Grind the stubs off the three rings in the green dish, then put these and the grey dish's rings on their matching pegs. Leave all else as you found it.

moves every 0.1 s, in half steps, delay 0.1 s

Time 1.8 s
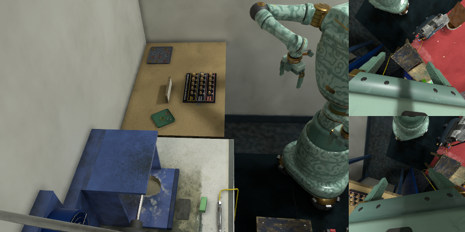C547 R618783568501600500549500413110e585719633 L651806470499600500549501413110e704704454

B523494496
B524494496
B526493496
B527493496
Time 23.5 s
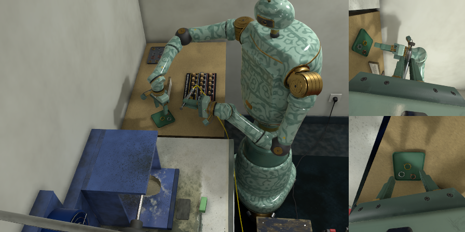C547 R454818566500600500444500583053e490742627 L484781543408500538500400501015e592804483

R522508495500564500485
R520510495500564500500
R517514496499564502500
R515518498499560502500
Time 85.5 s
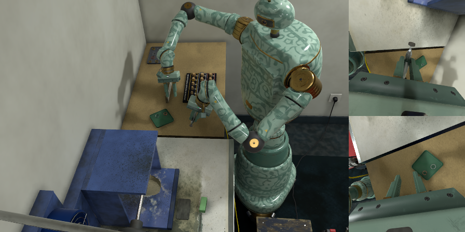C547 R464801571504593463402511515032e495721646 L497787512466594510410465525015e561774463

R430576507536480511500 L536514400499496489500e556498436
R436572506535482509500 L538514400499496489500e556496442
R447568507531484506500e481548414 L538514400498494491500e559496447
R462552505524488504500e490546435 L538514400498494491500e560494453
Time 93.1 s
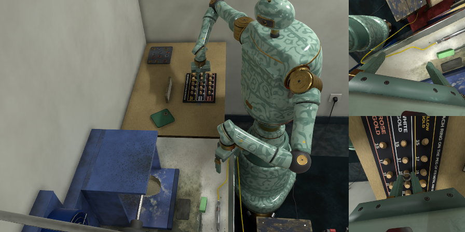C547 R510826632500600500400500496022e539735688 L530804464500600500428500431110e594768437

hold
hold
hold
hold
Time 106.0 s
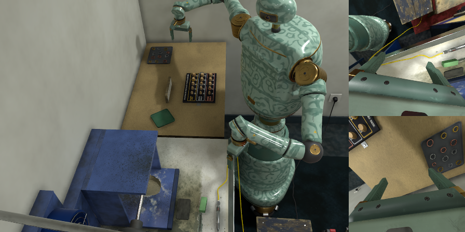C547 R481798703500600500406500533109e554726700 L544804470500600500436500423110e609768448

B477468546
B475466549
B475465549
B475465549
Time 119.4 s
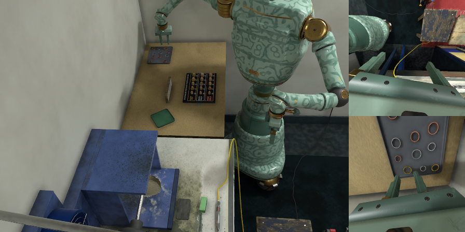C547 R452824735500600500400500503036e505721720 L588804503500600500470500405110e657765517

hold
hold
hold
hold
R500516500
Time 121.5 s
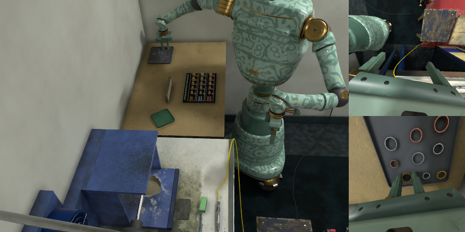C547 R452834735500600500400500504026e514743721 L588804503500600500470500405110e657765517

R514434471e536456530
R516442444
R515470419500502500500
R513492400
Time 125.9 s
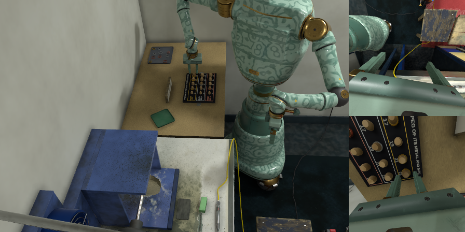C547 R498826655500600500401500511033e493722709 L588804503500600500470500405110e657764517

R423488559502532501500e536480530
R414500560500534500500
R414500562500536500500
R422500569500536500500
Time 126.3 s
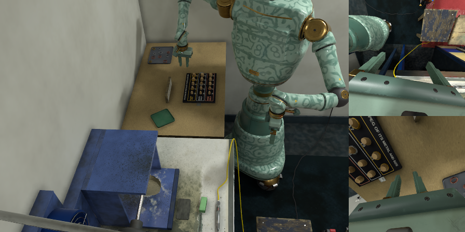C547 R483821667500600500406500535033e502717717 L588804503500600500470500405110e657765517

R429500575500536500500
R442500582502536501500e519502513
R452500591502536501497e525504517
R465500596500536500500
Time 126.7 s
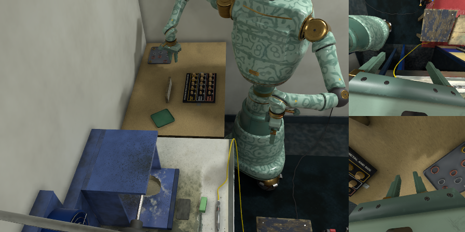C547 R465821685501600500422500562033e506716721 L588804503500600500470500405110e657765517

R474498599500534500496
R484500603502534501500
R488500602501534502500
R490502595500532500500e520514511
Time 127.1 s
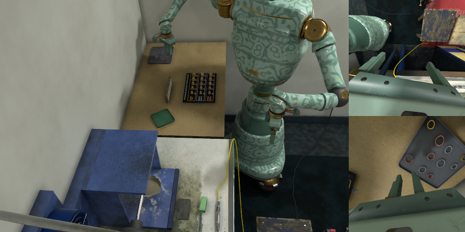C547 R460821705501600500439501579026e510716723 L588804503500600500470500405110e657765517

R491506584500528500500
R491514560500522500500
R491518533502514501500
R492512514502508501500
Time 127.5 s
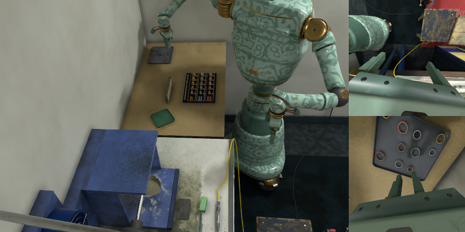C547 R457822723501600499457501590026e512720724 L588804503500600500470500405110e657765517

R497504503
hold
hold
hold
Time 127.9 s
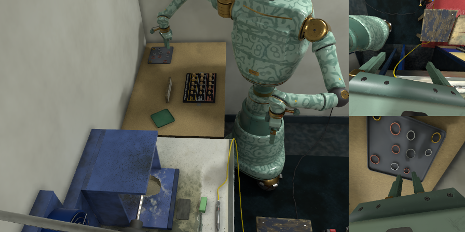C547 R456824724500600500460500592026e510721723 L588804503500600500470500405110e657765517

hold
hold
R502516501
R504532499
R503538497
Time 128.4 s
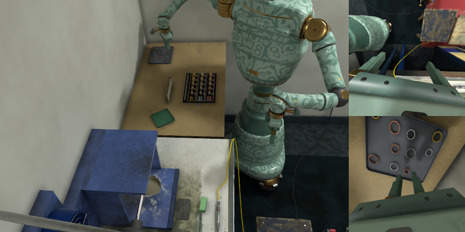C547 R456828724500600500460500592026e509723722 L588804503500600500470500405110e657765517

R503536497
R501528496498498499500e461494475
R501524498e438478459
R501516502e460488471
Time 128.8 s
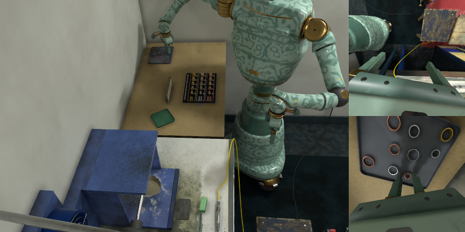C547 R457835724500600499459501591026e501722716 L588804503500600500470500405110e657765517

R501506502502502501500
R502500501500502500474
R502500501
hold
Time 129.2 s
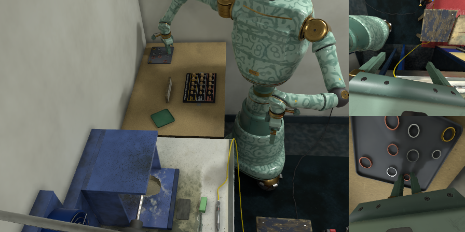C547 R457835724500600500460500592018e499722715 L588804503500600500470500405110e657765517

hold
R500498500
R500484500
R503464497
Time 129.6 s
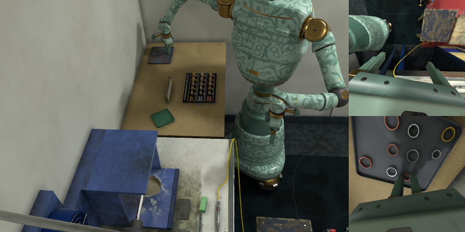C547 R456834724500600500460500592018e500721716 L588804503500600500470500405110e657765517

R511444482
R520436464502500501500
R530454440
R539480419499500502500e515466506
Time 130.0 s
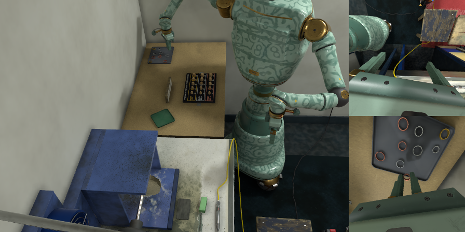C547 R461823716500600501460499592018e506710720 L588804503500600500470500405110e657765517

R546494411e508478502
R548498409e501484498
R550500410
R548500409
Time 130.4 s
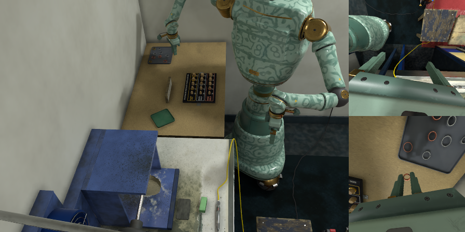C547 R472822697500600500460500592018e506706719 L588804503500600500470500405110e657765517

R548500409
R548500411
R548500411
R548500411
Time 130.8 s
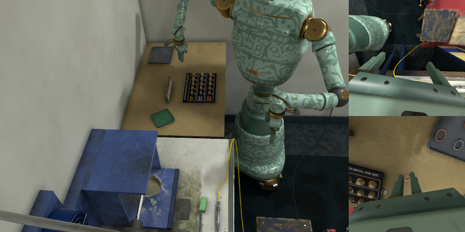C547 R483822677500600500460500592018e501709716 L588804503500600500470500405110e657765517

R548500411
R548498411
R548498411
R548500409498502499500
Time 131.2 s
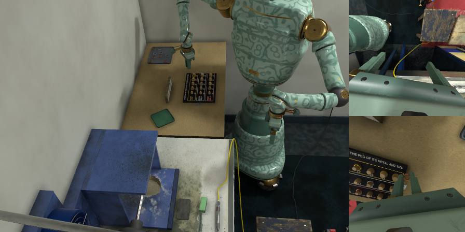C547 R494822657501600500460500592018e493717710 L588804503500600500470500405110e657765517

R548500411
R548500411
R548500411500500500500
R548500409e455556410
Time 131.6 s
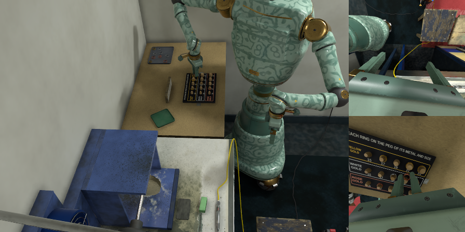C547 R505822637501600500461500592018e483729695 L588804503500600500470500405110e657765517

R550500412e460550401
R547500413
R544502418
R539506428
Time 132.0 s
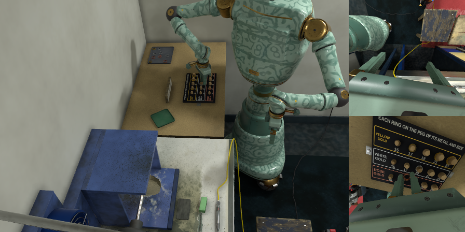C547 R516823618500600500461500592018e476740673 L588804503500600500470500405110e657765517

R527516451
R518520472
R507514487
hold
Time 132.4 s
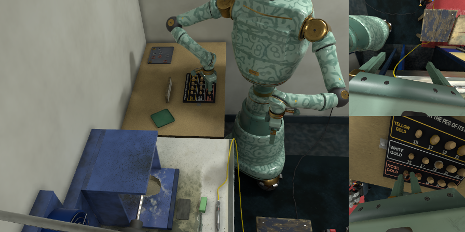C547 R521826611501600500461500592018e476745663 L588804503500600500470500405110e657765517

R499500502499502502500
hold
R502498501500500500500
hold
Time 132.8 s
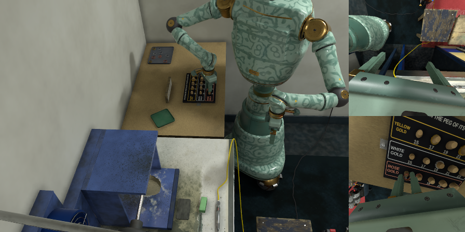C547 R521826611500600500461500592018e476745663 L588804503500600500470500405110e657765517

hold
R499500502
hold
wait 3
R502508499
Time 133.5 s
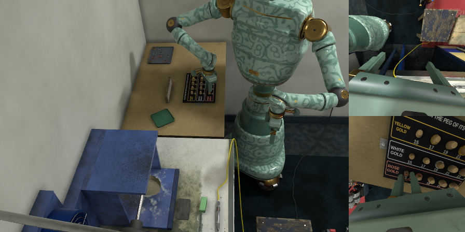C547 R521826611500600500461500592018e476745663 L588804503500600500470500405110e657765517

R504516499
R504520499
R502522499
R500520500
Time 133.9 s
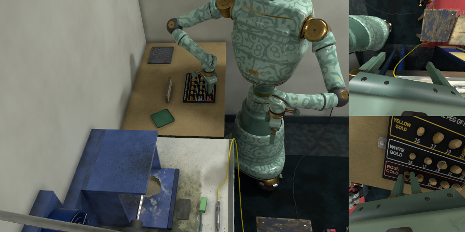C547 R521829610500600500461500592018e477747662 L588804503500600500470500405110e657765517

R499516502500500500510
R500510500500500500507
hold
hold
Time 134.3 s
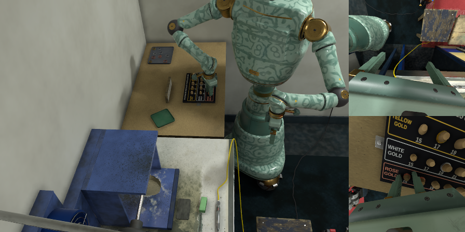C547 R521833610500600500461500592026e478749662 L588804503500600500470500405110e657765517

hold
hold
R502496501
R501480502
R498462506
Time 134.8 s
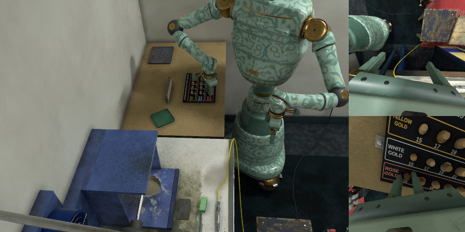C547 R521831610500600500461500592025e477748662 L588804503500600500470500405110e657765517

R489446520501500498500e489460526
R478440538
R463460563501500496500
R452484583503500497503
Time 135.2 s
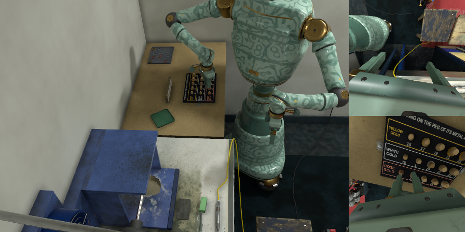C547 R516820618502600500461500592025e476738674 L588804503500600500470500405110e657765517

R447496592503500497500
R446500589
R446500589503500497500
R445500591503500497500
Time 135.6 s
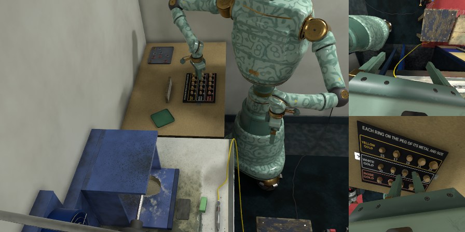C547 R504820638504600502461500592028e484727697 L588804503500600500470500405110e657765517

R445500591501500496500
R445500591
R445500591503500497503e547464551
R448498590
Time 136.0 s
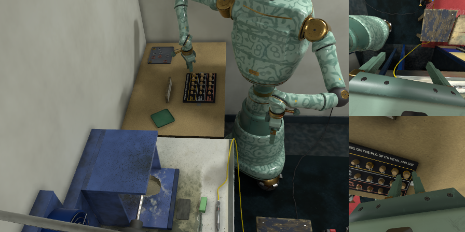C547 R491820658507600503461500592031e494716711 L588804503500600500470500405110e657765517

R448498590503500497500
R448500590503500497503
R446500589501498496500
R446500589501498496500
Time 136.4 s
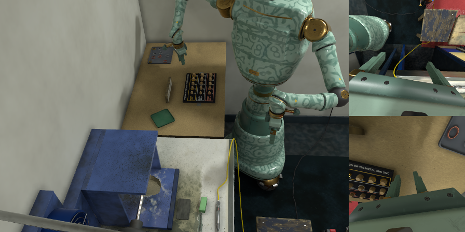C547 R480820675509600504461500592034e500712715 L588804503500600500470500405110e657765517

R446500587e514496510
R446498587502500499500e509500506
R448498590503500497500e503504503
R448500590503500497500e493510496
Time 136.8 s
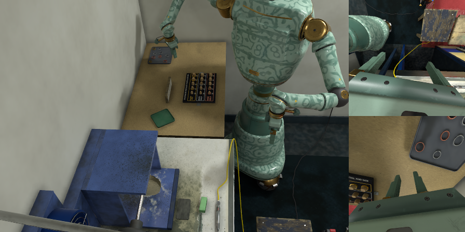C547 R466820697512599505461500592034e503710718 L588804503500600500470500405110e657765517

R449504584501500496500e489516493
R456506575
R468514552502498499500
R482520530
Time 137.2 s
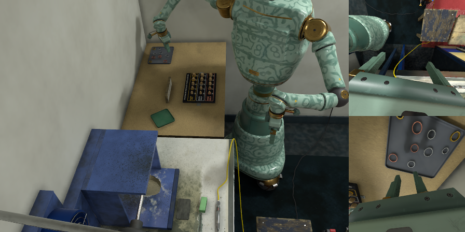C547 R456822713514599505461501592034e499715715 L588804503500600500470500405110e657765517

R492514514
hold
R500500500
hold
